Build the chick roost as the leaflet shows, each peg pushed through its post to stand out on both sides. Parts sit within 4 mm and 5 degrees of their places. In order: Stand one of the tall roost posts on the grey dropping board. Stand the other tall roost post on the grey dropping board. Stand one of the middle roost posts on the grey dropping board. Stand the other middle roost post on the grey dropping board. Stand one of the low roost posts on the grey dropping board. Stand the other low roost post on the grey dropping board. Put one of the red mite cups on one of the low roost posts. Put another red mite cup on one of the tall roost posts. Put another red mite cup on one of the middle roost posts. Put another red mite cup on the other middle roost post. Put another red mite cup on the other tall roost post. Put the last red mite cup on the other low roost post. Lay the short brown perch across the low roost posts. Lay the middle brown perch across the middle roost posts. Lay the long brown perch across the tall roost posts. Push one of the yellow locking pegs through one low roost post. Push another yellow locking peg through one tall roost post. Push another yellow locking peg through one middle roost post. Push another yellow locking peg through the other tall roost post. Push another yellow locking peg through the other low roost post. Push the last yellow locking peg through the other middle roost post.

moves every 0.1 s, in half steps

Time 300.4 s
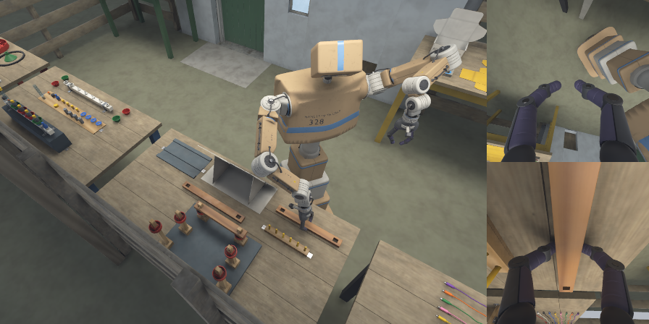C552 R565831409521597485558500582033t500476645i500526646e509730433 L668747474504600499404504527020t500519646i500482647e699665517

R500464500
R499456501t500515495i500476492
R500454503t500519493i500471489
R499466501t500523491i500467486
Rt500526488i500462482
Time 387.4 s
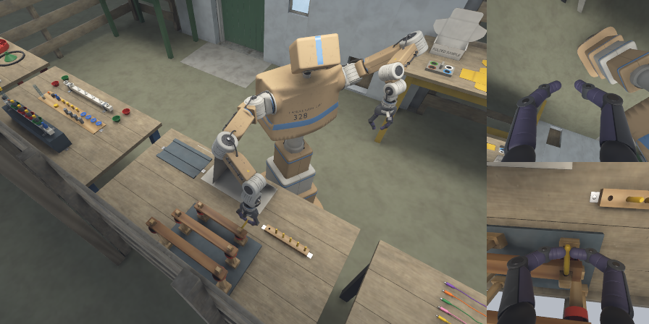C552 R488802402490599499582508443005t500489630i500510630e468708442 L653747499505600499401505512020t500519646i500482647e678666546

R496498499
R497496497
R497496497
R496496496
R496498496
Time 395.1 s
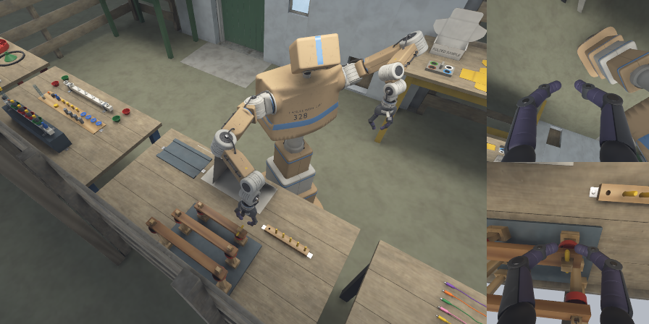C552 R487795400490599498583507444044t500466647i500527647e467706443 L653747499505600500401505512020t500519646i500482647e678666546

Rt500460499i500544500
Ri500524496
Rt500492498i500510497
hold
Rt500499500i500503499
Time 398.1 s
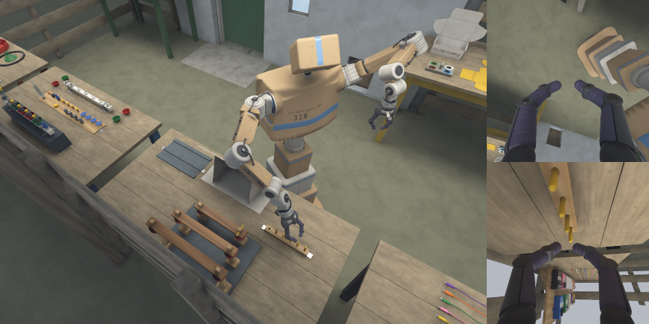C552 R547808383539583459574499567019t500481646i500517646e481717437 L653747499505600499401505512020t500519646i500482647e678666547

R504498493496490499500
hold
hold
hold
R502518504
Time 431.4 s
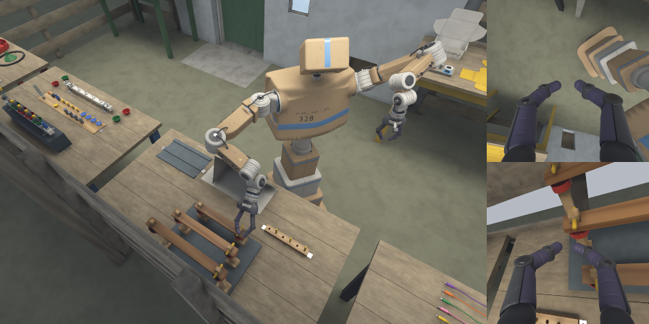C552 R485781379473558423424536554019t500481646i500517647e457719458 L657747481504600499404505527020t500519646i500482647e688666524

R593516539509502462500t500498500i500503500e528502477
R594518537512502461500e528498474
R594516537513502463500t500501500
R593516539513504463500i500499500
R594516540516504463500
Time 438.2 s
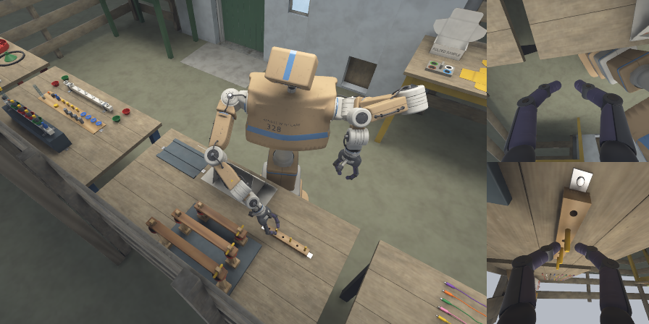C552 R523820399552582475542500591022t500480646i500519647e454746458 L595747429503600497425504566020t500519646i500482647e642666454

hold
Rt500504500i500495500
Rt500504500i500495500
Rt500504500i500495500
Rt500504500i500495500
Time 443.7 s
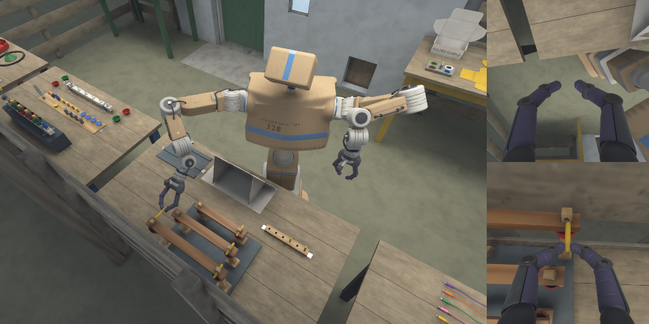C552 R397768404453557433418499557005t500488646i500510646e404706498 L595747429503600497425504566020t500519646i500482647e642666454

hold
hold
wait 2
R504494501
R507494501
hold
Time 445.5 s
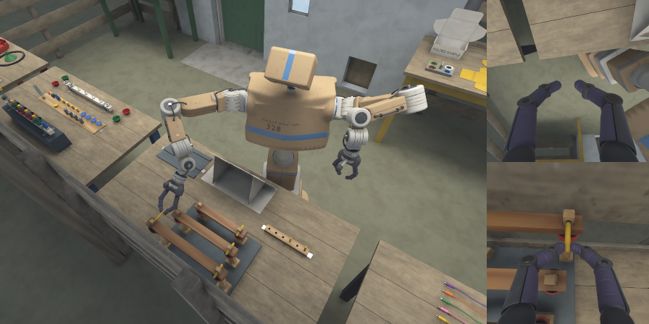C552 R396769401453557433417499556005t500488646i500510646e405707496 L595747429503600497425505566020t500519646i500482647e642666454

R498496496
R498496496
R498496496
R498496496
R498496496
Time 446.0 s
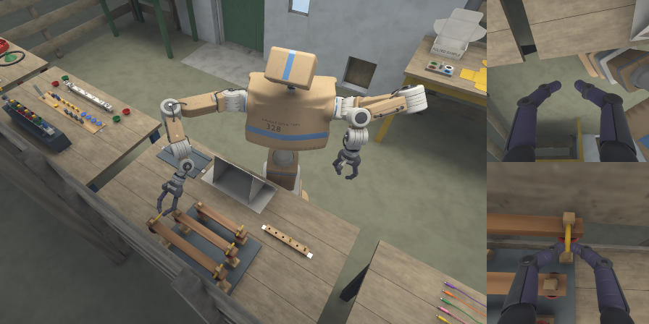C552 R395769400453557433417499557005t500488646i500510646e405707495 L595747429503600497425505566020t500519646i500482647e642666454

R497496497
R498498496
R498498496
R497496494
R497496494
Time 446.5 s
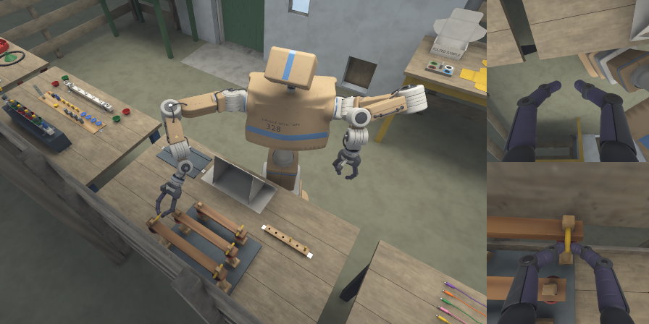C552 R394769398453557433418499557005t500488646i500510646e406707494 L595747429503600497425505566020t500519646i500482647e642666454

R497496494
R496496493
R496496493
R497496494
hold
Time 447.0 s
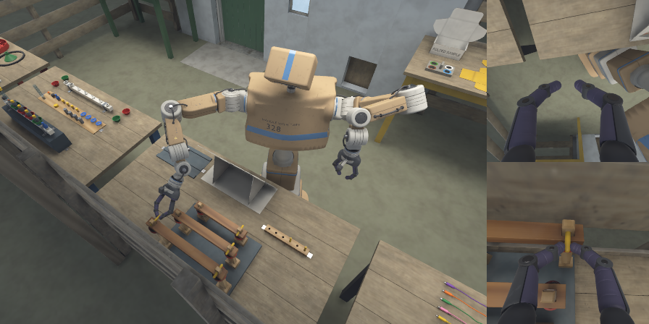C552 R392769396453558433417499556005t500488646i500510646e406707493 L595747429503600497425505566020t500519646i500482647e642666454

hold
hold
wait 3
Rt500508496
hold
hold
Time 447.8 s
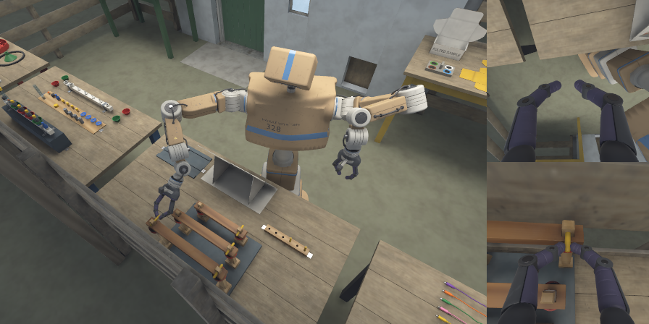C552 R392769396453557433417499556005t500489645i500510647e406707493 L595747429503600497425505566020t500519646i500482647e642666454

Rt500505498i500494498
Rt500501500i500499500
Rt500498500i500501500
Rt500496500i500503499
Rt500496500i500504499
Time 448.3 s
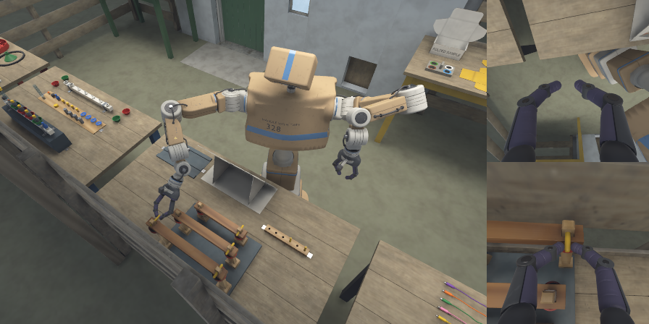C552 R392769396453557433417499556010t500486646i500512646e406707493 L595747429503600497425505566020t500519646i500482647e642666454

Rt500497500
Rt500499500i500503500
hold
R504496507
R512496517t500499500
R519496526
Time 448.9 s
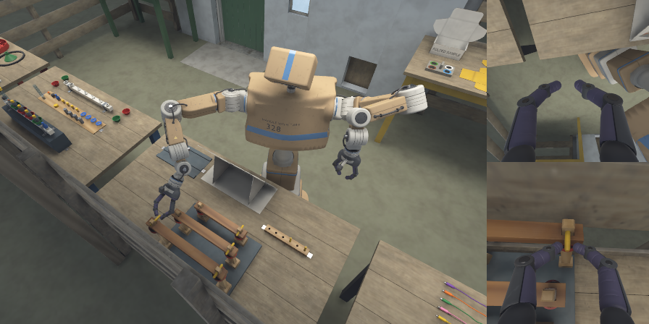C552 R393769397453557433417499556016t500484646i500516646e406707493 L595747429503600497425505566020t500519646i500482647e642666454

R522496532
R521496528
R512496517
hold
hold
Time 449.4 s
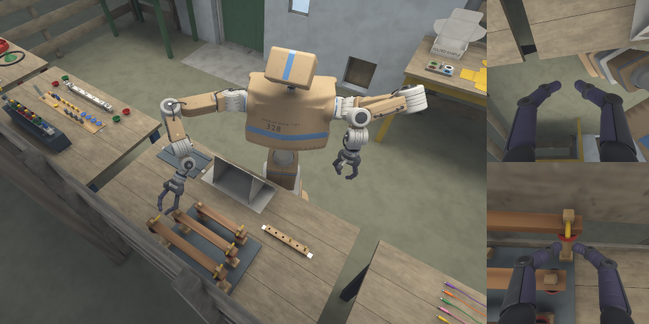C552 R396769402453557433417499556017t500483646i500516646e405707496 L595747429503600497425505566020t500519646i500482647e642666454

Rt500504500i500496500
hold
Rt500504500i500496500
Rt500504500i500496500
Rt500504500i500496500
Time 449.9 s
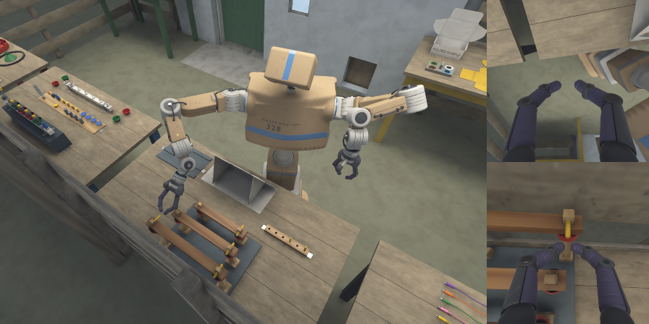C552 R396769402453557433417499556008t500488646i500512646e405707496 L595747429503600497425505566020t500519646i500482647e642666454

Rt500504500i500496500
Rt500504500i500496500
Rt500504500i500496500
R500496500t500504500i500496500
R494496489t500503499i500495498
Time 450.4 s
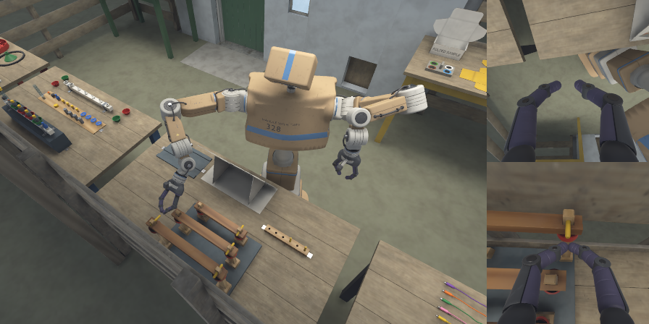C552 R396769401453557433417499556000t500493646i500507647e405707496 L595747429503600497425505566020t500519646i500482647e642666454

R488496481t500504498i500492497
R488496481i500494497
R490496485t500503499
R494496489t500504499i500494498
R497496494t500507497i500489495
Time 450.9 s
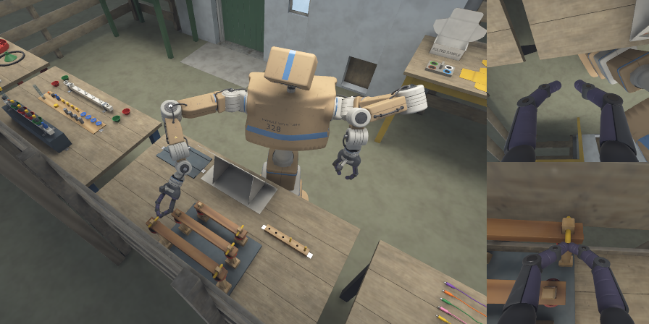C552 R393769397453558433417499556000t500493646i500506646e406707493 L595747429503600497425505566020t500519646i500482647e642666454

Rt500508497i500488495
R501496501
hold
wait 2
R507492510t500506497i500490495
R513484518t500498499i500499498
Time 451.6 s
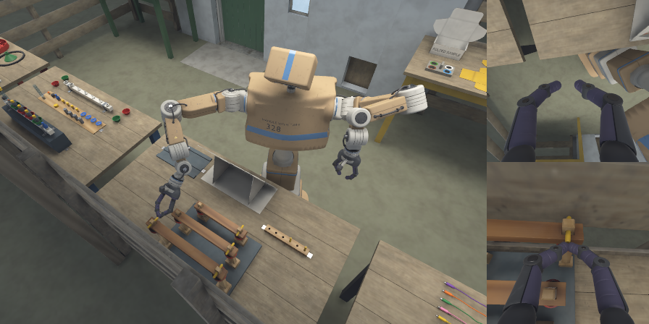C552 R393769397453557433417499556000t500494646i500506647e406707493 L595747429503600497425505566020t500519646i500482647e642666454

R525470523t500489500i500509500
R537460522503500500500t500487500i500513500
R561466508507500498500e522466465
R583478491510498498500
R594498479507496498500
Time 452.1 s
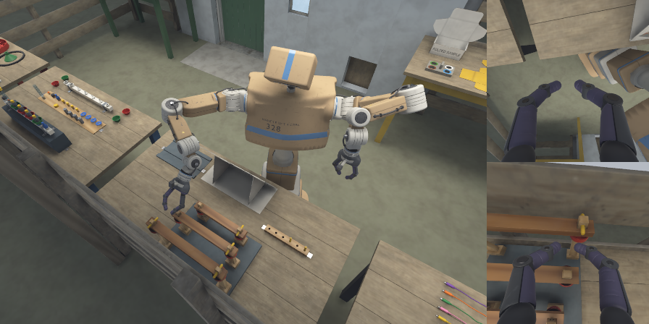C552 R407762398455561434417498555021t500481646i500518646e409701489 L595747429504600497425505566020t500519646i500482647e642666454

R591512479504496498500
R572518485501496499500
R549516492500496500500
R525510499
hold
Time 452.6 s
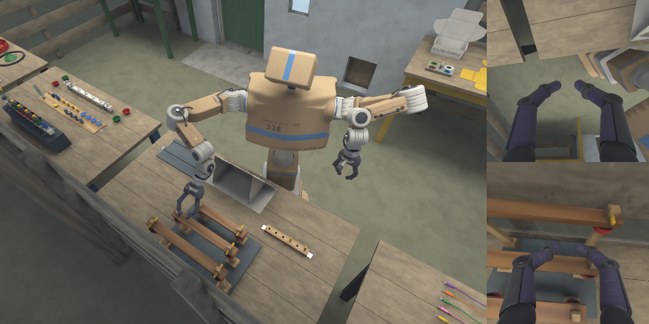C552 R421767395457561434415498553022t500480646i500519646e416701478 L595747429503600497425505566020t500519646i500482647e642666454

hold
R501496501
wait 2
B500502499
B500509495
B500520491
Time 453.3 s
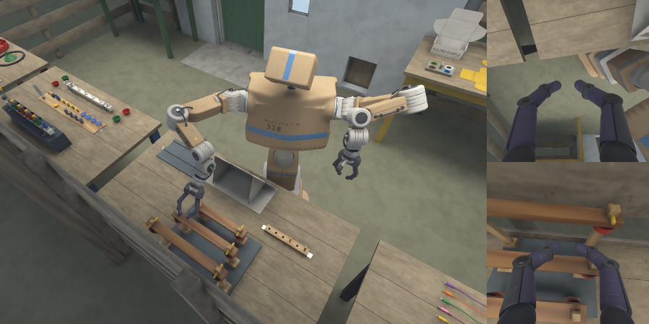C552 R421767395457562434415498553022t500480646i500519646e417701478 L595747428504600497425505566020t500519646i500482647e643666454

B500531486
B500541481
B500549477
B500557474
B500564471
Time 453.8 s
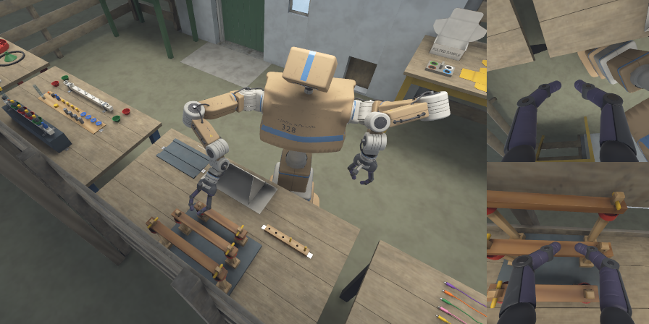C552 R435767400452561437419498559022t500480646i500519646e437701483 L611747421503600497430505571020t500519646i500482647e660666443

B500569468
B500571467
B500572467
B501571467
B501569468
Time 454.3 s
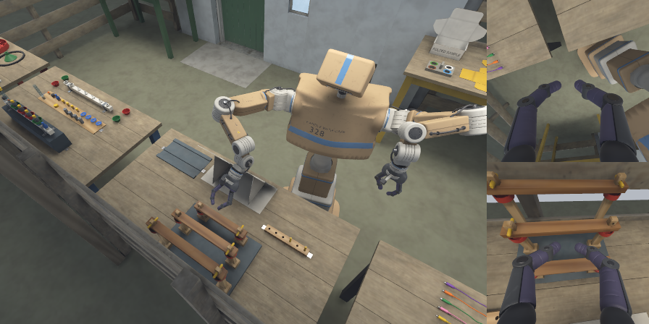C552 R458767407445561443427498568022t500480646i500519646e469701489 L635747407503600496439505579020t500519646i500482647e686666423

B500565470
B500558473
B500551477
B500543480
B499533484
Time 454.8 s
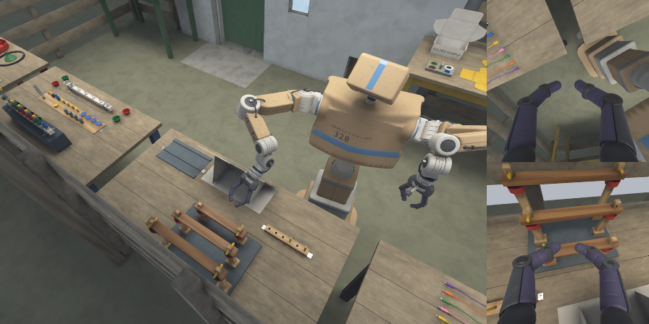C552 R477767409440561448433498574022t500480646i500519646e495701490 L653747393502600496446504584020t500519646i500482647e705666405

B500521490
B500512495
hold
hold
hold
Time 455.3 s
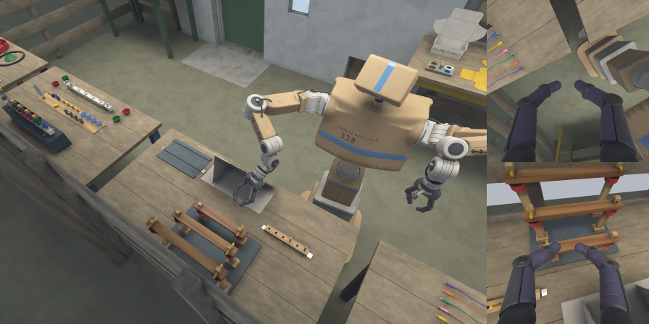C552 R480767410439561450435498576022t500480646i500519646e500701491 L656747390502600496448505585020t500519646i500482647e708666401

hold
hold
R521510487497496503500
R540526472496494504500
R561542462494490506500
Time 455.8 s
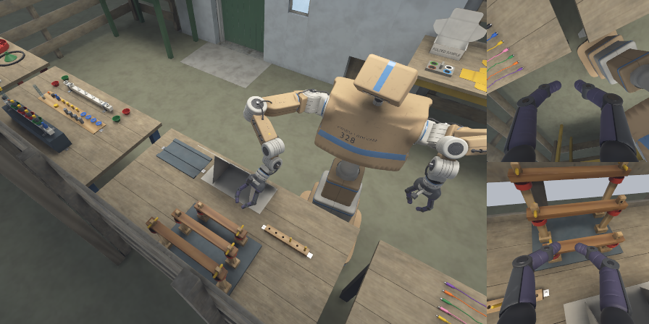C552 R483769407440560447433498574022t500480646i500519646e502702487 L656747390502600496448505585020t500519646i500482647e709666401

R577548457492486509500
R590554464490484510500
R594552473492484509500
R597554482492486509500
R597554485492486509500
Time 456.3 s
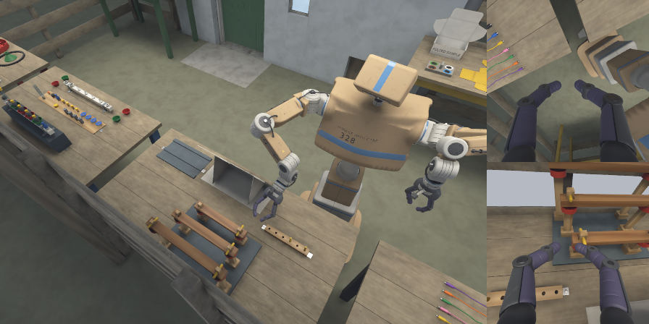C552 R505783398442551436425497566022t500480646i500519646e509713471 L656747390502600496448505585020t500519646i500482647e708666401

R596554486493488507500
R594554485493490504500
R594560485493492504500
R592560485493492502500
R584558484494494500500
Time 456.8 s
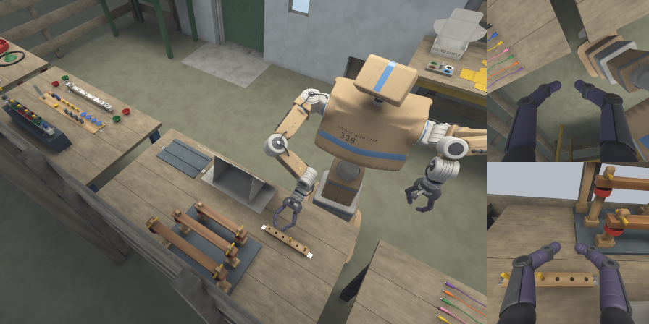C552 R529799392446545429419497559022t500480646i500519646e524731459 L657747390502600496448505585020t500519646i500482647e708666401

R573550484493496499500
R556542487
R542530490496498499500
R523516497
hold
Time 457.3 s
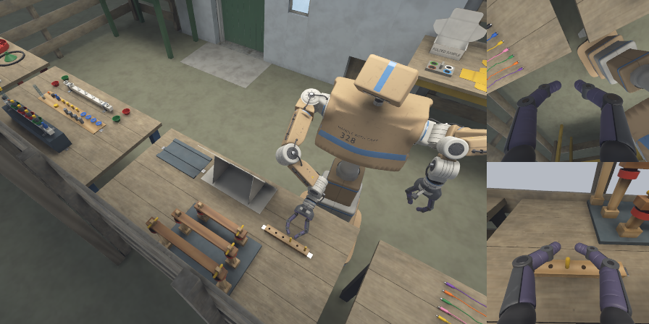C552 R542809388448542426418500558022t500480646i500519646e537739453 L657747390502600496448504585020t500519646i500482647e708666401

hold
hold
hold
R500496503
R499496504
hold
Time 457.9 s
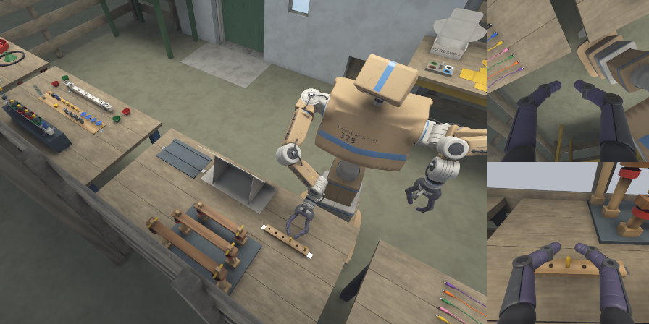C552 R542809388448542426418500557022t500480646i500519646e537738453 L657747390502600496448504585020t500519646i500482647e708666401

hold
hold
R499518504
R497536506
R499538504
R499534504
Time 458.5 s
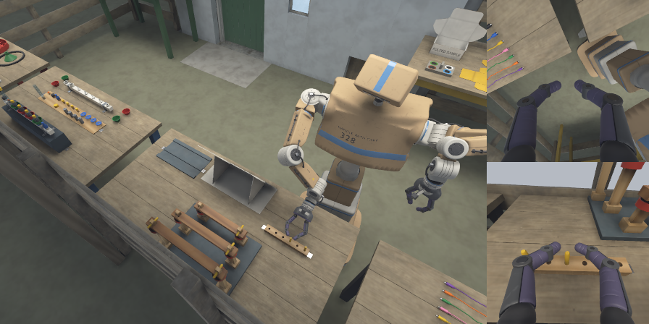C552 R541815389448542426418500558022t500480646i500519646e540740452 L657747390502600496448504585020t500519646i500482647e708666401

R500526503
R500520503
R500512503
R499506504
hold
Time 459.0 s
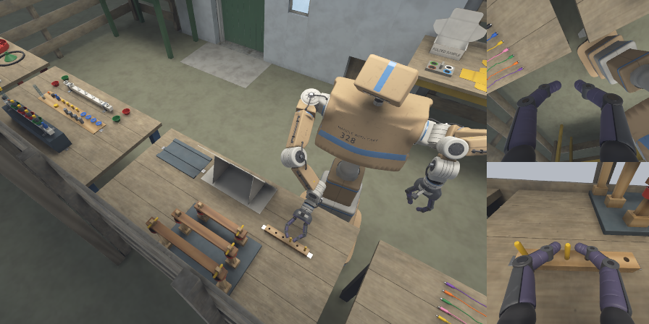C552 R541820389448542426418500557022t500480646i500519646e543742452 L657747390502600496448504585020t500519646i500482647e708666401

hold
R500498503t500505500i500495500
hold
Rt500505500
Rt500505500i500495500
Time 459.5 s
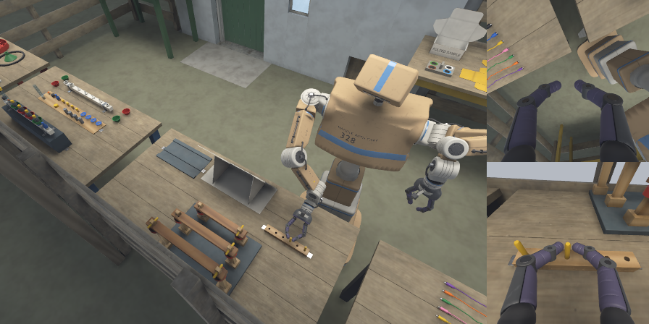C552 R541820389448542426418500557012t500486646i500514646e543742452 L657747390502600496448504585020t500519646i500482647e708666401

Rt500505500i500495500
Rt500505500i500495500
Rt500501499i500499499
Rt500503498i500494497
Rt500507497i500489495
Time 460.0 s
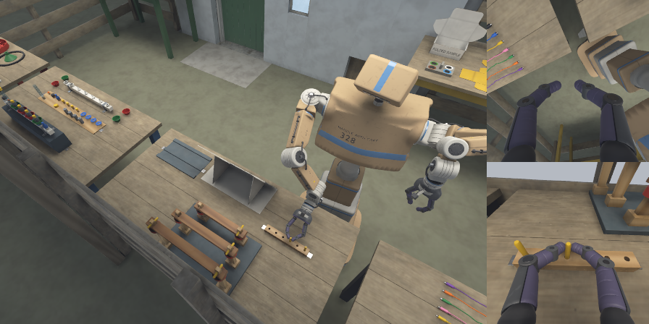C552 R541820389448542426418500557007t500489646i500512646e543742452 L657747390502600496448504585020t500519646i500482647e708666401

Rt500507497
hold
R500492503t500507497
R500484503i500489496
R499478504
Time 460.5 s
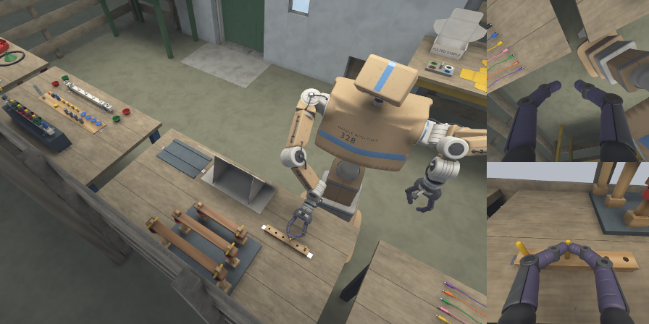C552 R542819389448543426418500557000t500493644i500507644e543741452 L657747390502600496448504585020t500519646i500482647e708666401

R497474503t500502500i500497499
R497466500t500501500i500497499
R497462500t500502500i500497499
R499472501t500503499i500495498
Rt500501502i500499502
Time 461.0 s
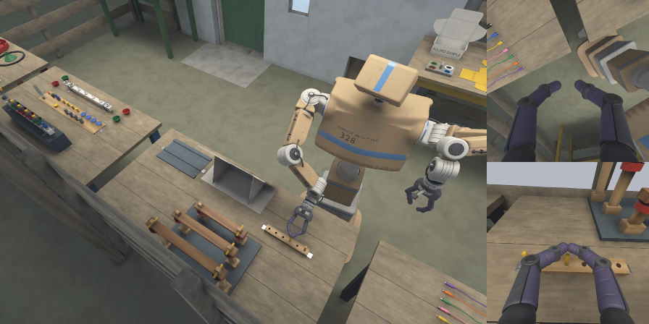C552 R541812389448543426418500557000t500493645i500506645e538739452 L657747390502600496448504585020t500519646i500482647e708666401

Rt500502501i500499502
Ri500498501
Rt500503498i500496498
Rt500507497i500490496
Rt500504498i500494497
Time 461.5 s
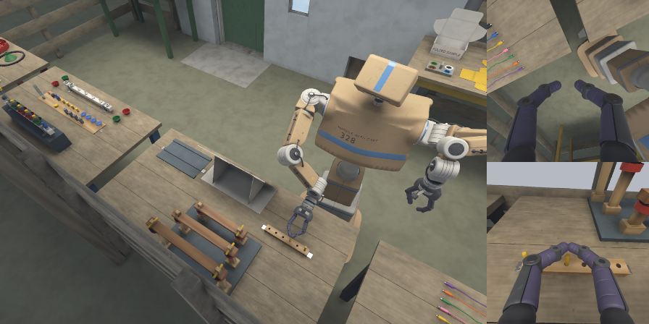C552 R541812389448542426418500557000t500494646i500506647e539739452 L657747390502600496448504585020t500519646i500482647e708666401

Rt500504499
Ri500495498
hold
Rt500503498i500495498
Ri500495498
